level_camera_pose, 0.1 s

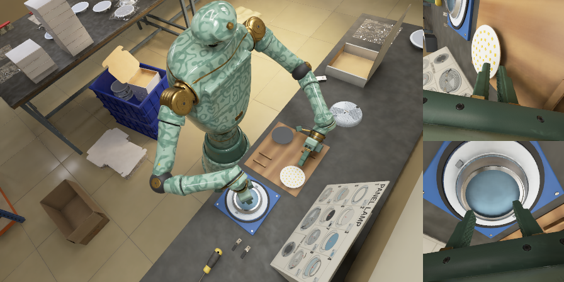R -21 1010 377, 15 99 5, -33 0 94, 60. L 238 1047 525, -53 58 -63, 37 82 44, 12. Base. Camera 1087, -14 83 54, 99 17 0
R495752344515599505467500594060 L559762381447558437537582544012 B500500500

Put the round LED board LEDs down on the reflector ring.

L558765379448558437537582544012
